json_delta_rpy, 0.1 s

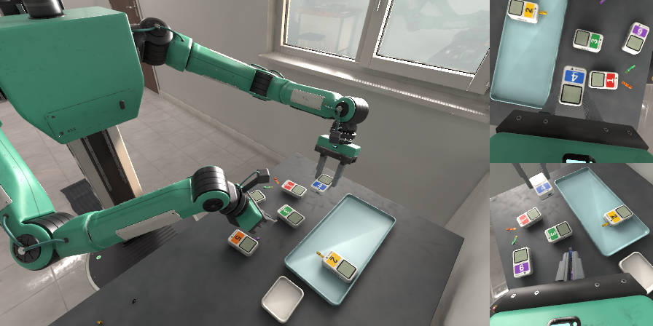R 647 176 74, 25 58 -77, 94 -34 5, 5. L 669 417 75, 6 -36 -93, -100 -3 -5, 44. Camera 902 -140 589, -57 53 -63, 70 72 -2

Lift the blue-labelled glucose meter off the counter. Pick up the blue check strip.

{"right": {"position": {"x": 8.0, "y": -15.9, "z": 6.7}, "rotation": {"roll": -0.8, "pitch": -2.7, "yaw": 7.0}, "grip": 0.00}, "left": {"position": {"x": -3.7, "y": -25.4, "z": 4.2}, "rotation": {"roll": 1.8, "pitch": -2.7, "yaw": 2.3}, "grip": 0.27}}
